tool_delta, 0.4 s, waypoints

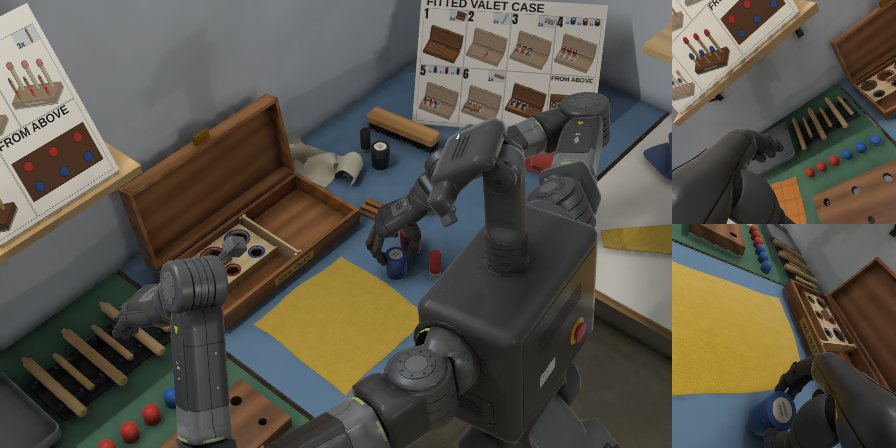R 51 1444 1412, 0 100 0, -99 0 -13, 37, tips 15 19 124, 24 71 125, 6 71 125, -10 40 64, -21 40 58. L -304 1139 955, 0 100 0, 81 0 -58, 96, tips 15 12 123, 21 -106 124, 4 -106 125, -13 -107 122, -28 -104 102. Base. Camera 1496, -3 69 72, 100 5 0

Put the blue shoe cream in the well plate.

R500500494500500500485t501510498i499496499m500494498r500500496l501501497 L500500500 B500500500
